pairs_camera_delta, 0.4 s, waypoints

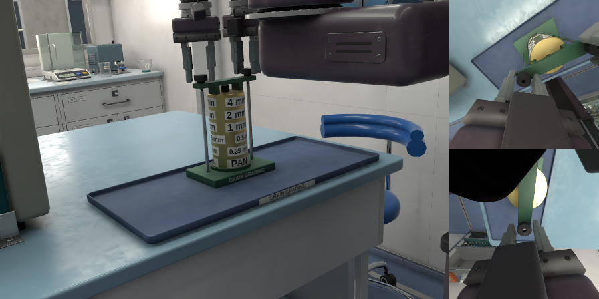R 52 -188 1061, 7 96 26, -77 -11 62, 38. L -52 -159 988, 6 96 28, 100 -4 -8, 38. Base. Camera 351, -6 -96 -27

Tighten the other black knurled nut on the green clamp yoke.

R: position x=+0 y=+0 z=+0 rotation rx=-3.8 ry=-48.6 rz=-13.2 | L: position x=+0 y=+0 z=+0 rotation rx=-3.2 ry=-49.0 rz=-14.1 | base forward=+0 left=+0 turn_left=+0.0
